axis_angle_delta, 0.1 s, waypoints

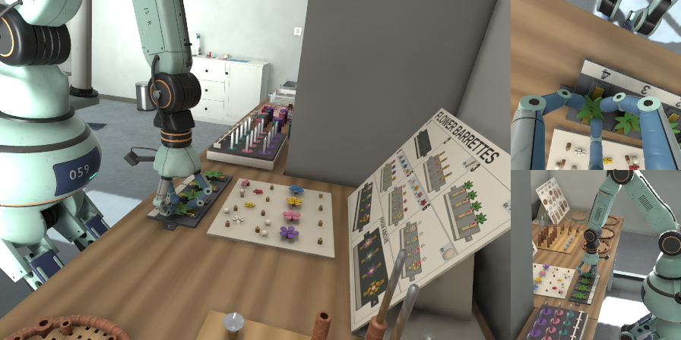R 348 -58 18, 1 0 -100, 15 99 0, 28, tips 0 -25 132, 13 8 132, -22 13 132. Base. Camera 626 -591 383, -19 89 -41, 97 25 8

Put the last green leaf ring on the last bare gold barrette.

position: 0.0 0.0 0.1; rotation: -0.07 0.83 -0.56 0.2; gripper: 3.3; thumb: 0.0 -0.4 0.0; index: 0.3 0.2 0.0; middle: -0.3 0.2 0.0
base: 0.0 0.0 0.0
